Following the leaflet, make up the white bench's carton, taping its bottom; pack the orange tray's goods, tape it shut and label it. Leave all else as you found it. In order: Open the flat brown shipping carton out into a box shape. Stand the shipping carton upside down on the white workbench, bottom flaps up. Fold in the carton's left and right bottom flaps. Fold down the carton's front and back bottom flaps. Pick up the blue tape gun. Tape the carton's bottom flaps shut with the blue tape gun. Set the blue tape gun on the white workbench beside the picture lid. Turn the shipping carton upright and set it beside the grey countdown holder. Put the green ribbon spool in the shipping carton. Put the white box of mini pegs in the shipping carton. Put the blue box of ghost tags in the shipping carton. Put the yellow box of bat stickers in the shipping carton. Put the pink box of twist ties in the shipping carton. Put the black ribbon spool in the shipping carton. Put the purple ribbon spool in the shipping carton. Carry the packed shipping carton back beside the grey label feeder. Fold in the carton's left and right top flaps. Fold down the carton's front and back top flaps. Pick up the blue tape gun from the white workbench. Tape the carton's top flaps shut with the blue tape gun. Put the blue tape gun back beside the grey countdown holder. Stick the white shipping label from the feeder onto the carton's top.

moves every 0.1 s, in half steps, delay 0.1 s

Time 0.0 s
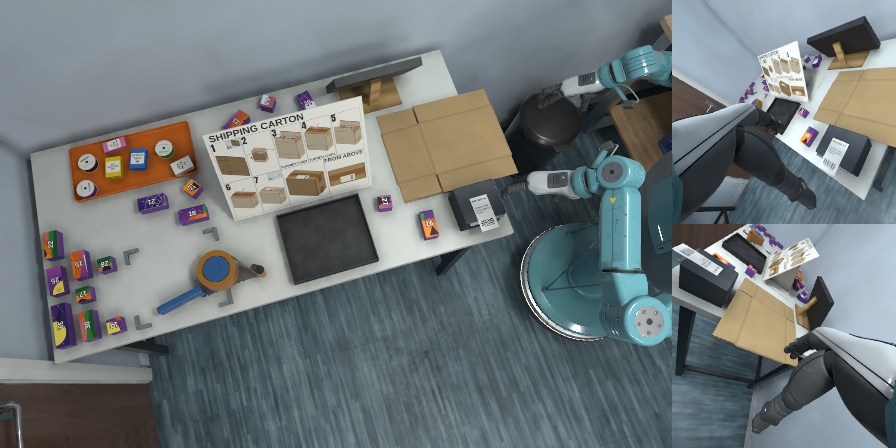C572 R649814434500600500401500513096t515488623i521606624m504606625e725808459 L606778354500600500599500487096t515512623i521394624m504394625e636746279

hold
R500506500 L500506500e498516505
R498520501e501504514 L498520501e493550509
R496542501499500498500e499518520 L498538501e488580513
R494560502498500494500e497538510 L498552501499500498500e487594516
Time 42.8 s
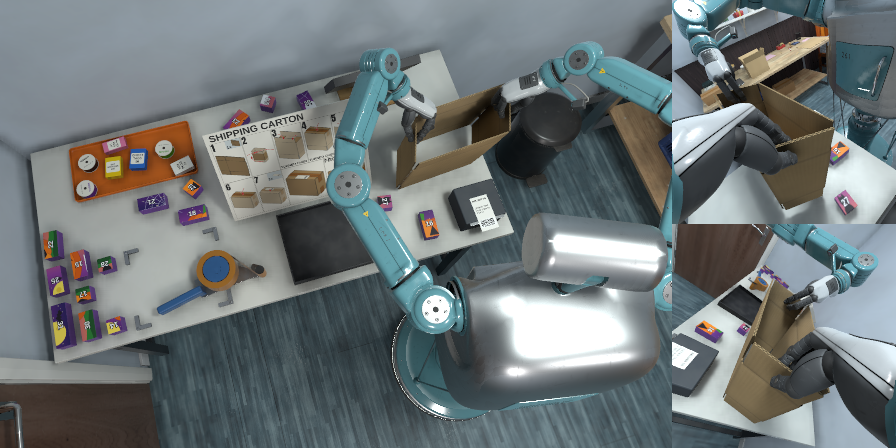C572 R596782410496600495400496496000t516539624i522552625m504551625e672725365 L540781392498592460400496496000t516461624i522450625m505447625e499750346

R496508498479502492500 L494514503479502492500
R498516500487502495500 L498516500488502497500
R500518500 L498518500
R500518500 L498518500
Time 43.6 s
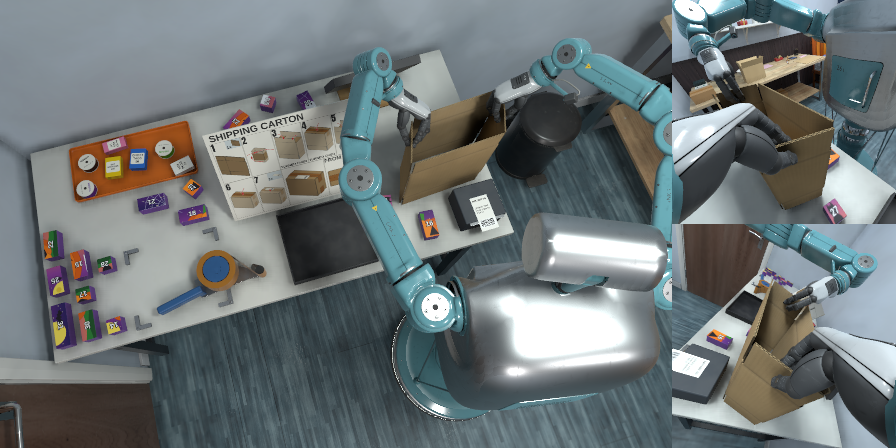C572 R595787410500598482400499498000t516539624i520552625m504551625e665730369 L539787392501586448400500497000t516461624i522450625m505447625e505755351

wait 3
R502498500
hold
hold
R502500502
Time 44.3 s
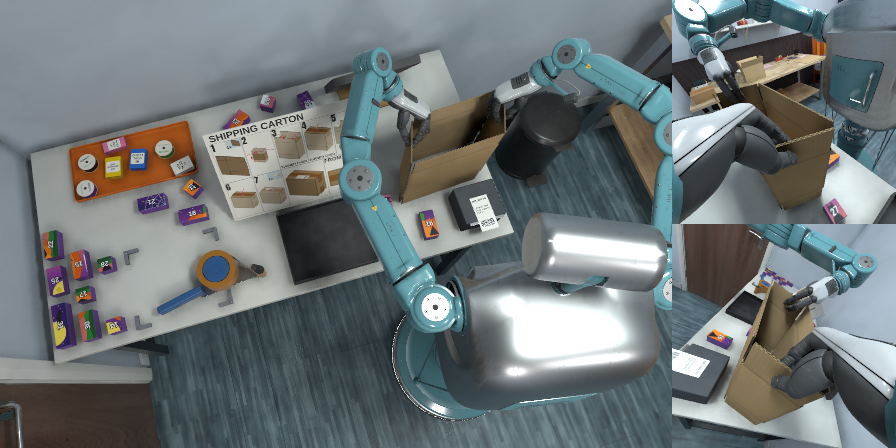C572 R596786410500598483400499498000t516539624i520552625m504551625e665730369 L539787392501586448400500497000t516461624i522450625m505447625e505755351

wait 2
R502498500t501514494i500491496m500494497 L498498500t504484494i498511495m500505498
R500496500t500502499i500498499m500499499 L498496500t501497499i500502499m500501499
R500492500t500499500i500501500m500501500 L500492498502500502500t500501500i500499500m500499500
R500490500502500498500t500499500i499501500m500501500 L500490498508500501500t500502500i500499500m500499500
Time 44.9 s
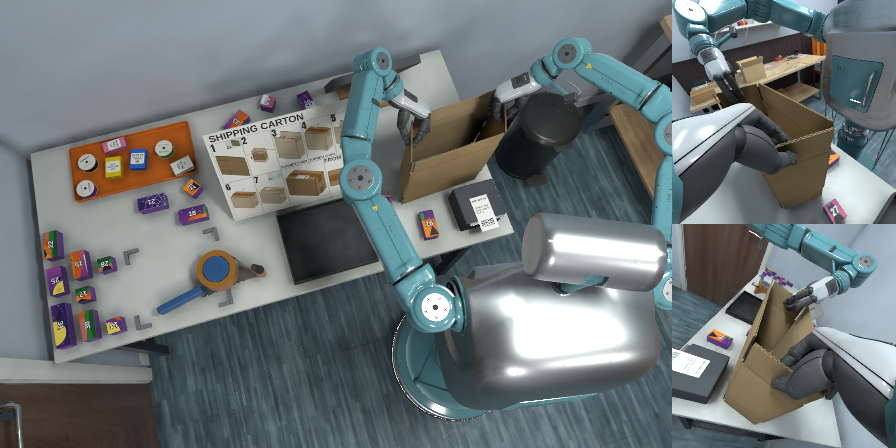C572 R596786410500598482400499498000t516538624i521553625m504552625e665730369 L539786392501586448400500497000t516462624i522448626m505446626e505755351

R500482500504498500500t500499500i500502500m500502500 L500482496516498500500t500502500i500498500m500498500
R500474498504498500500t500498500i500502500m500502500 L500472496524498501500t500502500i500498500m500498500
R500464498504500500500t500492500i500508500m500511500 L500460496532498500500t500507500i501488500m500492499
R500458498506500499500t500487500i500513500m500515500 L499454494536498500500t500512500i499485500m500487500e453470461
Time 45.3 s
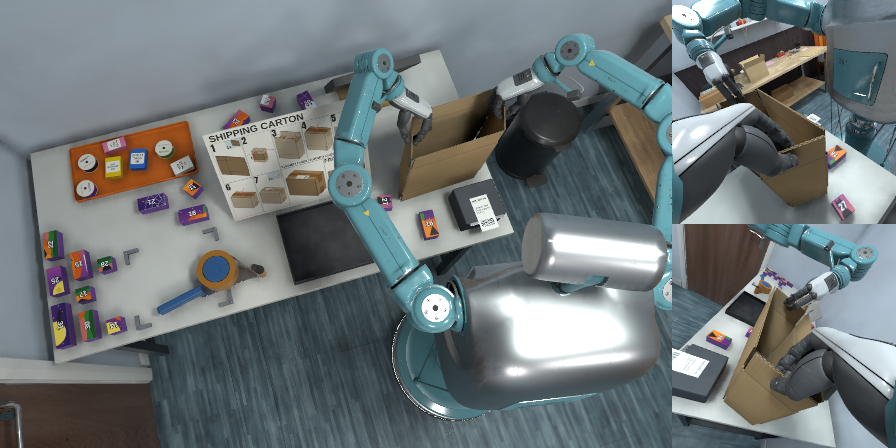C572 R596782410501599485400500497004t515536624i520556625m504555626e665728368 L539782392501592461400499497005t515465624i522446626m505444626e500752347

R500454500506500501500t500483500i500517500m500516499 L499452494534498500500t500516500i499482500m500484500e459470463
R504458502506498501500t500484500i501517500m500516499 L495456491532500500500t500517500i499483499m500483500e463478464
R526474515508498501500t500490500m500511500 L475474475526500501500t500510500i499489500e449494448
R550490528512498501500 L450490454522498501500e436502433
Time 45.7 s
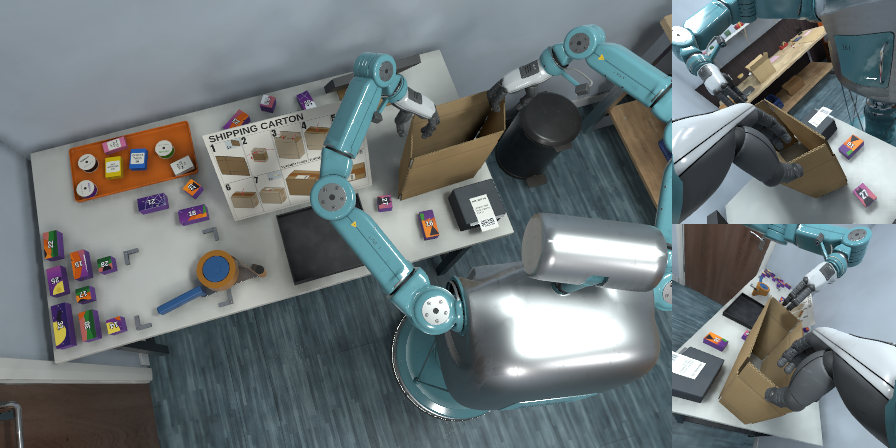C572 R597773410500599490400500496041t515518624i521574625m504574625e666724365 L538773391501599485400500496041t515482624i522426625m505426625e491747339

R561498535514498500500 L437498443520498500500
R558498533514498500500e538512501 L439498445518500500500
R537500524510500499500e528512501 L462500466510500501500
hold
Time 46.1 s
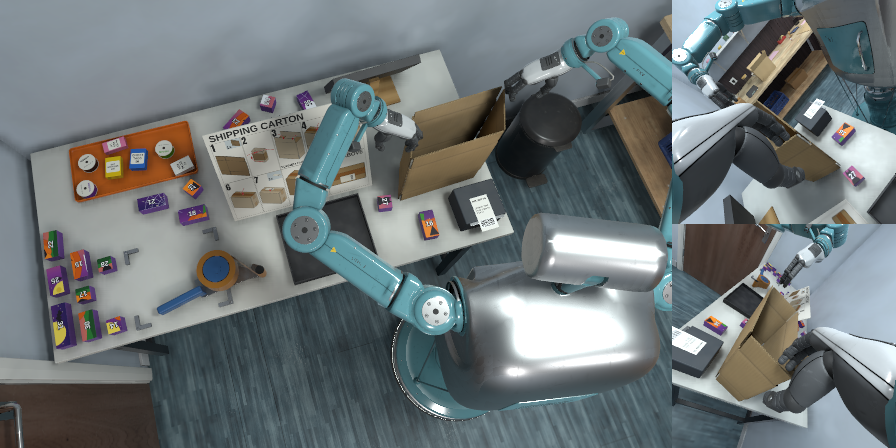C572 R608772417499600499400499495047t515515624i521578625m504578625e673724365 L525772380500600500400500495048t515485624i521422626m505422625e478749323

L500500500
R500500500
L500500502500502500500
R506504501500504500500 L500506516500504500500
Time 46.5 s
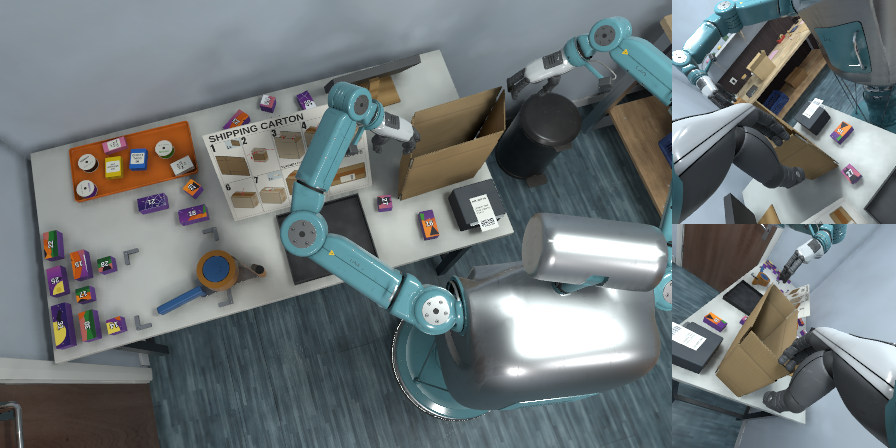C572 R609772418500600500400500495048t515515624i521578625m504578625e674725365 L525772380500600500400500495048t515485624i521422626m505422625e477749321

R511514505500508500500 L500514530500508500500
R507528505 L501528526
R496538498 L508538513
R473532489500498500500 L525532509500496500500
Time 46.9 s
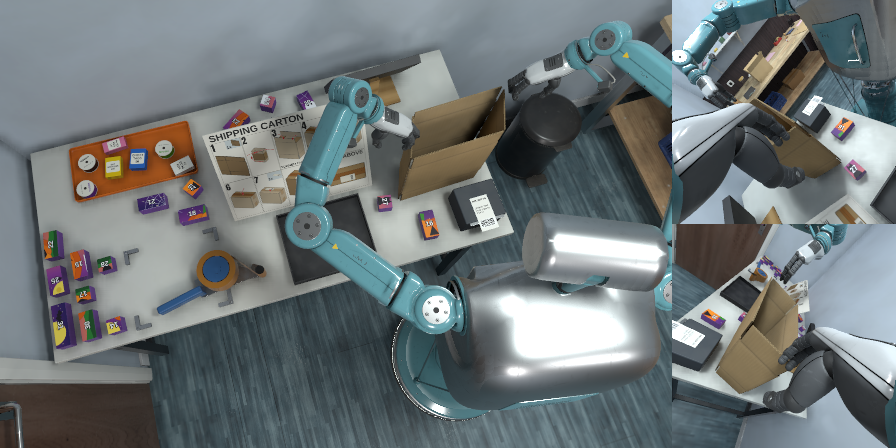C572 R610776419500600500400500499048t515515624i521578625m504578625e676726365 L525776385500600500400500499048t515485624i521422626m505422625e479750325

R454520483500492500500 L546518515500492500500
R449514482500484500500 L552514516500484500500
R454518483498478500500 L546518517500478500500m499498501
R456524485498474500500m501505501 L540524515500476500500e500496498
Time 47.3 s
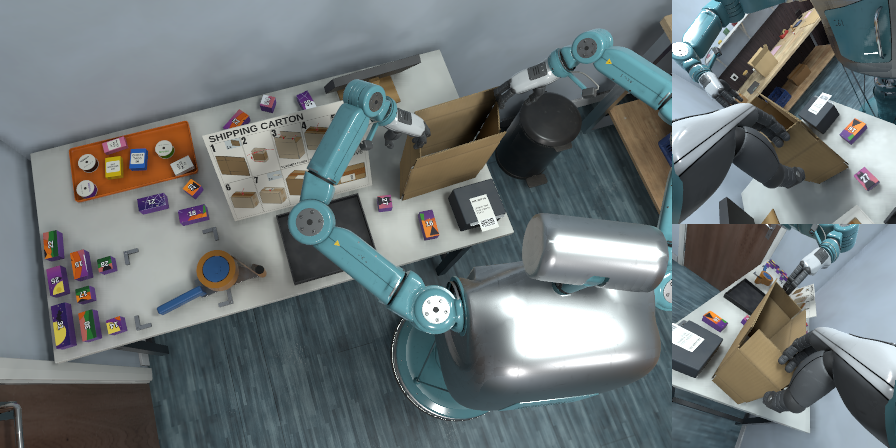C572 R602780416500600501400500491045t515515624i521578625m503574624e672727367 L534780387500600500400500490045t515485624i521423626m505425624e480751328

R462530488500472500500m501507501 L534530512500474500500m499495502e498498496
R469532492500476500500m501507502 L525534509500476500500
R477534493500480498500i500502501m501507502 L519536508500480500500m499495501
R483536494500484498500i500503501 L515538506500486502500i500498500
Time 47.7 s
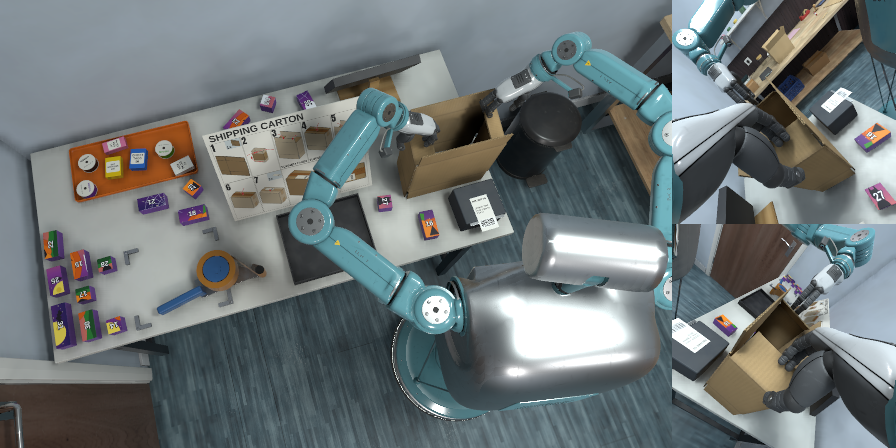C572 R595785414499600500403499474046t515515624i521577625m504577625e665733370 L541785390501600500404501474046t515485624i521424626m504422626e480752327

R489540495500490498500m500505501 L509540505500490502500i500497500
R496544497500494500500 L502544504i500497500
R502548500 L496548500i500497500m500499500
R508548503 L488550497
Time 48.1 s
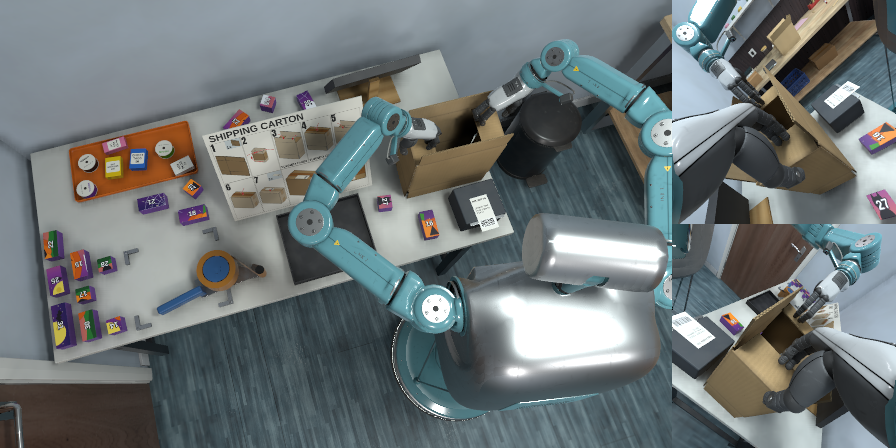C572 R593792413499600500405500468048t515515624i521578626m505580626e662737372 L543792390500600500405501468048t515485624i521422625m504420625e479754327

R517546506 L481548494i500500499m500500501
R523536509500500498500m500498499 L475536493i500501500m500500501
R529524511m500497499 L471524491
R527514509m500497499 L473514491m500503500
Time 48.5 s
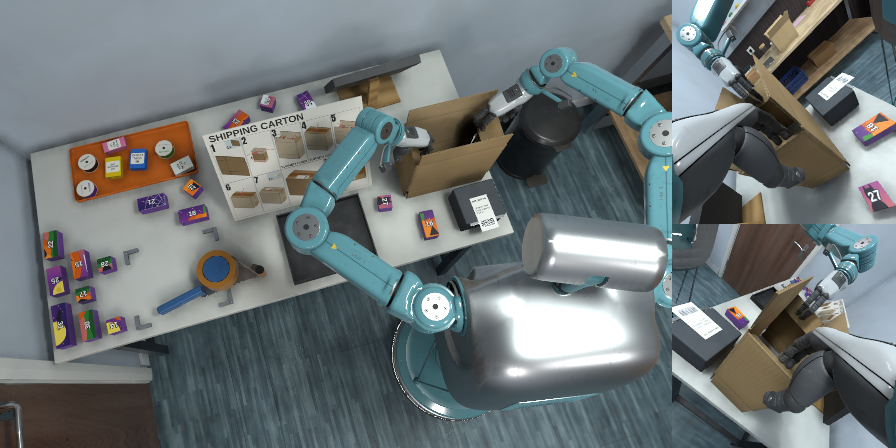C572 R597801414499600500405499468051t515515624i521581626m504581626e664741373 L539801389500600501405501468050t515485624i521421625m504418626e478758325

R521508508i499496499 L479508492
R515506506m500496499 L487502495i500502500m500505499
R506502503i500493499 L496500500i500503500m500506499
R490496499i500493500m499495500 L511494507m500507498
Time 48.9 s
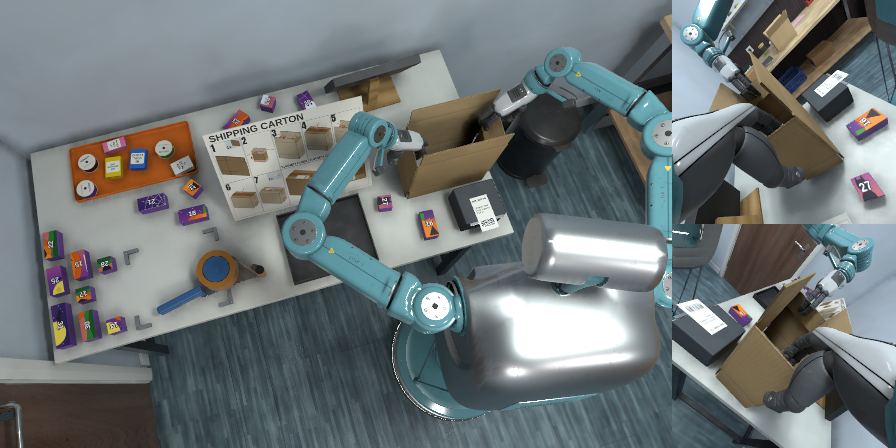C572 R599802415499600500405499468052t515515624i521583625m504581625e666742373 L536802388500600500405500468051t515485624i521420626m504418626e476759322

R475488497i500492499 L525486507m501507498e510484515
R465474508 L536472494m501506498
R464464520i500496499m500501500 L536464480i500499500
R466470520i500501501 L532472478i500499500m500499501
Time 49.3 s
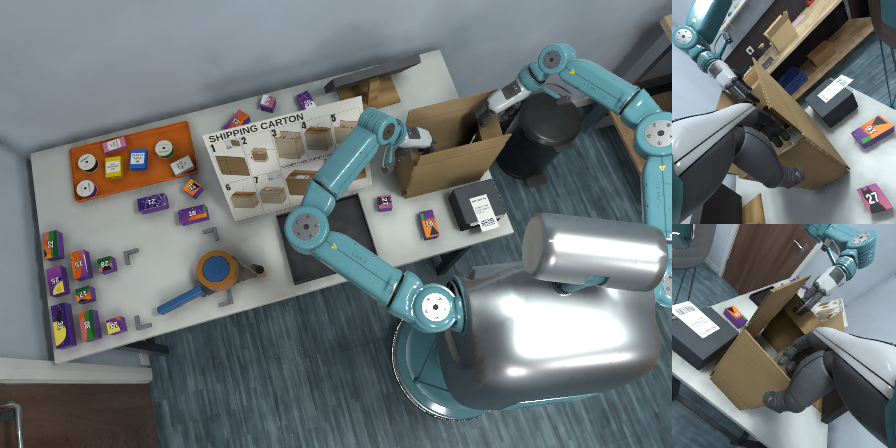C572 R594798416500600500405500468045t515515624i521575624m504576625e662742373 L542798387500600500405500468046t515485624i521423626m504425624e477757324

R471484514i500503501 L527482487m500497501
R480494504 L522492495
R486498498 L516498500
L508500503
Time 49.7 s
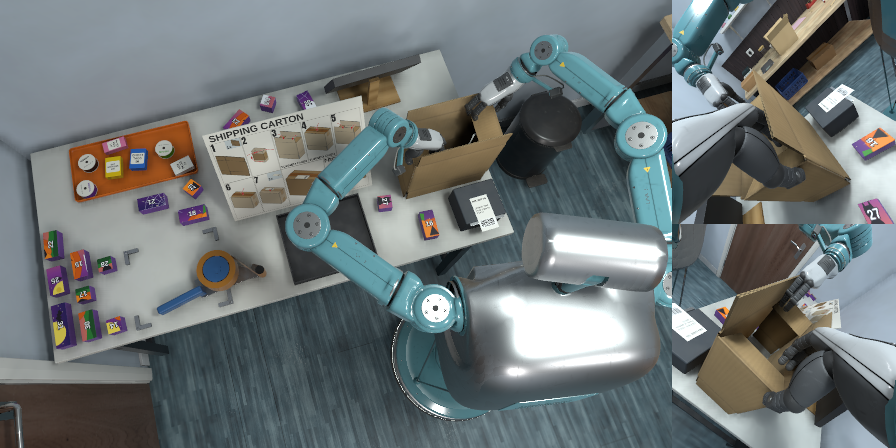C572 R589795418500600500405500468048t515514624i521577625m504578625e653743373 L547795385500600500405500468048t515486624i521422625m504423625e478755325

L502500502
R508496503t500503500 L492496499
R517486506t500504500 L481486494t499496500m499499500
R519456504t500504500m501500500 L481456496
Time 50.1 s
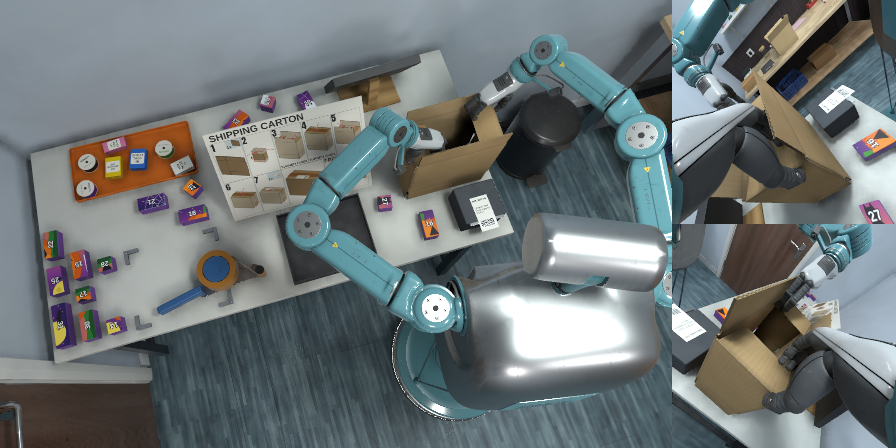C572 R589794418500600500405500468049t515514624i521578625m504578625e653743373 L546794385500600500405500468049t515486624i521422625m504422625e478755325

R514424500t500501500 L486424500t500499500
R510404497 L492404503
R503406496 L497406504t500501500e513458510
R500440496 L498440504
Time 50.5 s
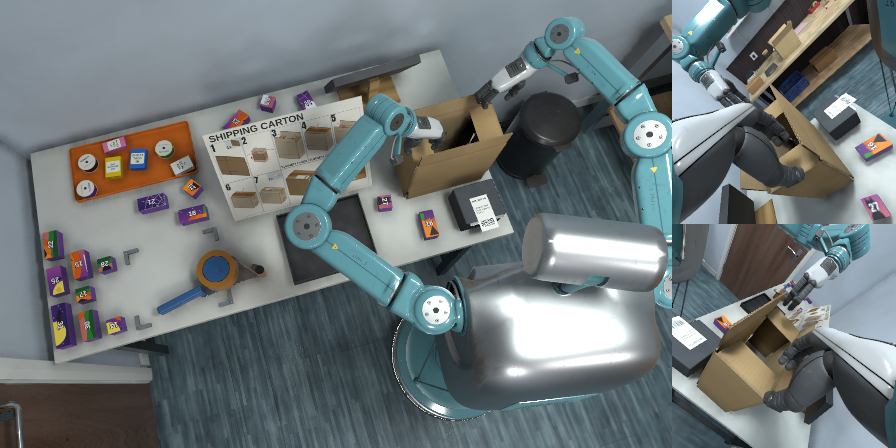C572 R592778418500600500405500468047t515516624i521578625m505578625e653737371 L544778385500600500405500468047t515484624i521422625m504421625e478750325

R500480498m499500500 L500478502
Lm501500500
hold
R500500496 L500502502
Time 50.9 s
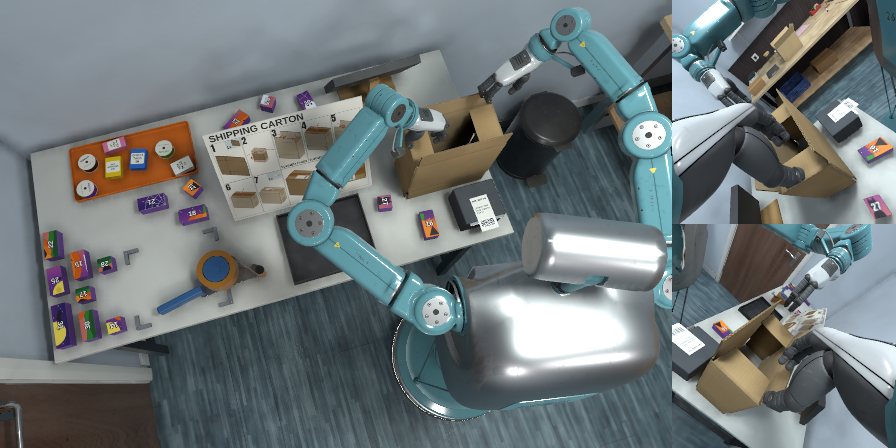C572 R592773418500600500405500468047t515516624i521578625m504578625e650735370 L543773385500600500405500468048t515484624i521422625m504421625e480746326

R496498480506500501500e537468491 L504500516504500502500
R493496463512502503500 L508500533510500503500
R494494450515502504500 L511498539514500502500
R491494441517502506500 L512498547517502504500
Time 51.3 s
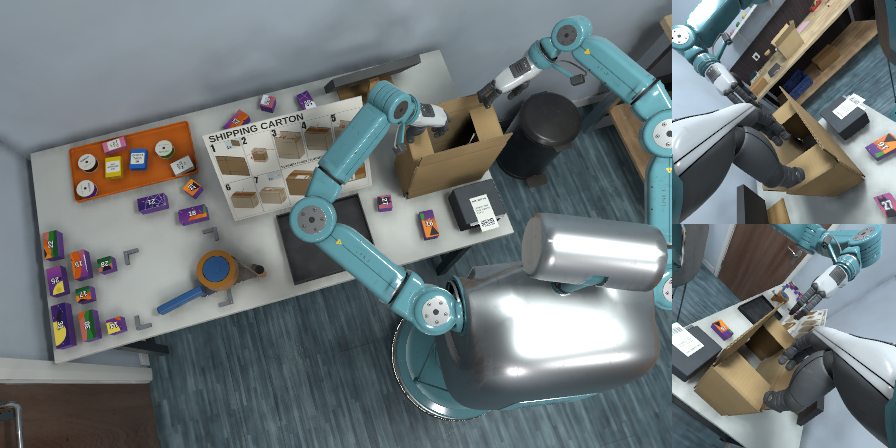C572 R591772413499600506405501469047t515516624i521578625m504578625e658729368 L544773390499600505405500468048t515484624i521422625m505421625e481746328

R485494425521502506500 L513498561521502506500
R483496411523502507500 L517498571525502505500
R485500405523500507500 L519496570525502507500
R489508405523500509500 L517498573525502509500e532490530
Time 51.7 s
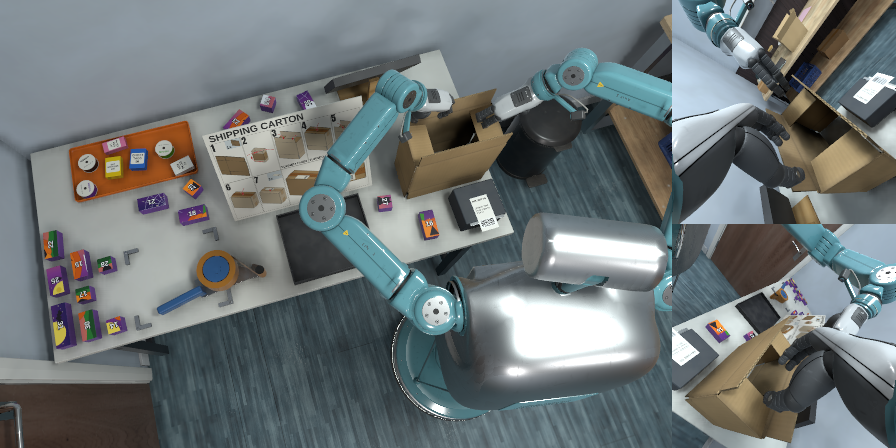C572 R588771397495597522404501471047t515516624i521578625m504578625e671717361 L547772404495598520405502470048t515484624i521422625m505421625e486746333

R493516406521502510500 L517504575525502511500
R497530426517502508500 L513514559521502510500
R497548462 L507536527
R494550501 L504544498
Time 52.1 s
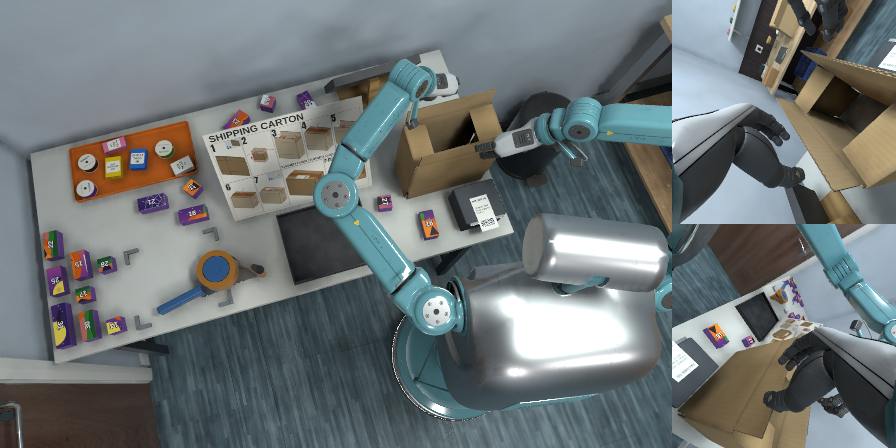C572 R587775381489593536404500472047t515516624i521578625m504578625e677706350 L550774418489593535404500471048t515484624i521422625m505421625e493745340

R489530529 L507532473502500500500
R489510542 L510516463
R489502540 L511512460
R489506540 L512514466
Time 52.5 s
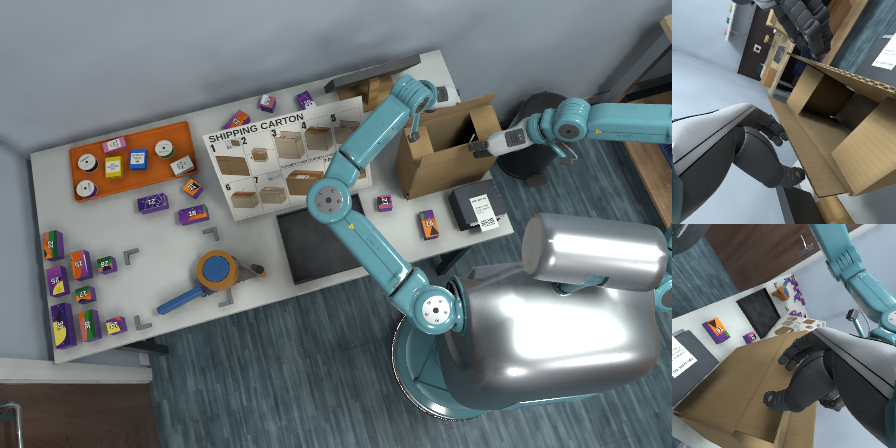C572 R585781386489593535404500472047t515516624i521578625m504578625e674709354 L552779413489592537404500471048t515484624i520422625m505421625e489748337

R489510542 L510520469
R490516537m499503502 L509522471i502499500e488498487
R492522531m499505502 L509524473
R493526527m499506503 L507528477
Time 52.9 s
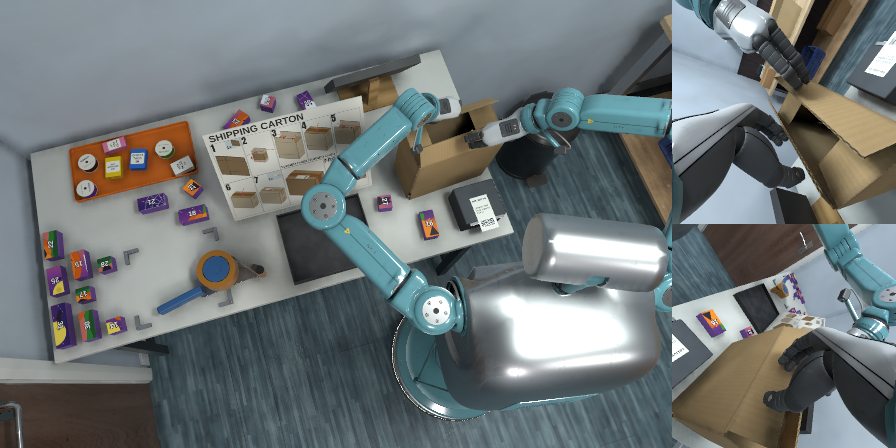C572 R583783393489593535404499471045t515516624i521578625m505575624e672714358 L553782407489592537405501470048t515484624i519422625m505421625e486748334

R495530523m499506503 L506530481
R496532517m499507503 L504532485i503499500
R497534510500500498500 L503536490
R499532506m499507502 L501536494i504500500
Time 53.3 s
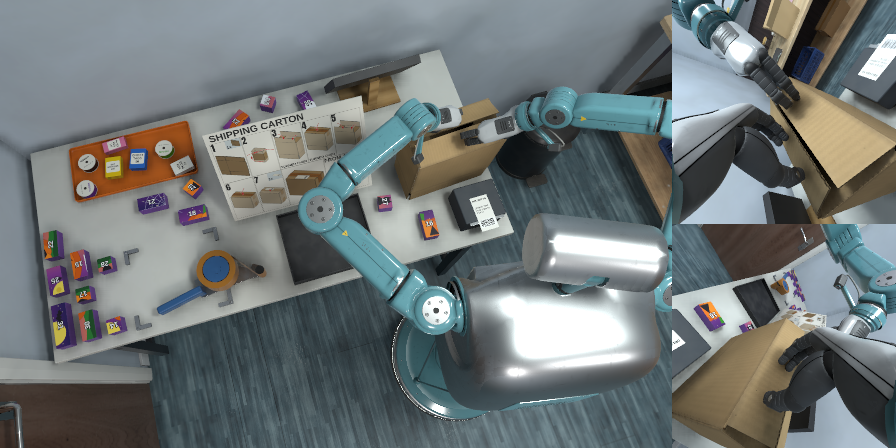C572 R582788397488593536404499471046t515516624i521578625m504576625e670717361 L554787404489592537404501471048t515484624i519422625m505421625e484750333

R500528504m500507502 L500528496
R500526504i501502501 L500520498i504500501
Rm501498499
R504506500m501496498 L498500502
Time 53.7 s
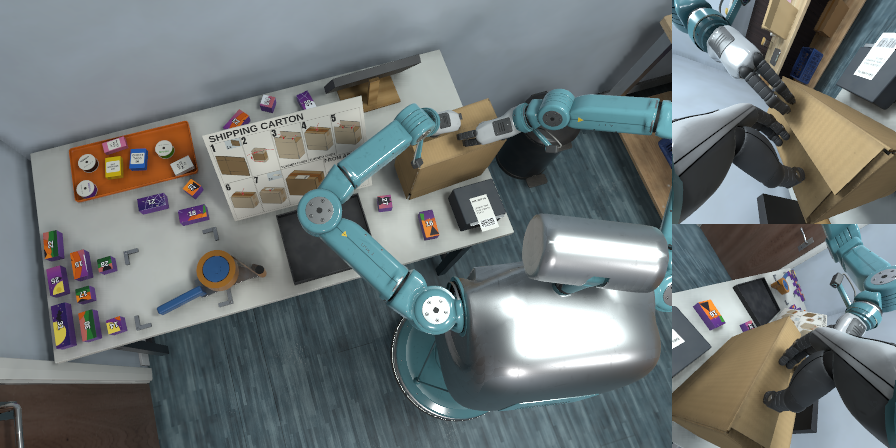C572 R581790397487593536404498471049t515516624i520576625m504583627e670719362 L555790403490592537404501471048t515484624i522422625m505421625e484752333

R503482494i502503501 L497476506
R505456487m500498499 L495450513
R508436479m500499500 L492430521
R508426479i500500499 L494426521
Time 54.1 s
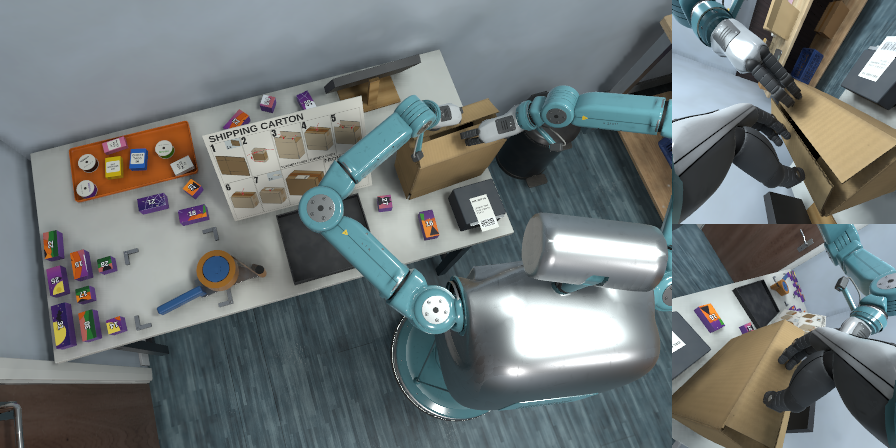C572 R582784395489593536404499471048t515516624i522579626m504579625e671717360 L554783405489593536404500471048t515484624i524422626m505421625e485750333

R504432485 L496430515i498500500e515464506
R501448494 L499446506
R500474498i499500500 L498474504
L500494502i499500500
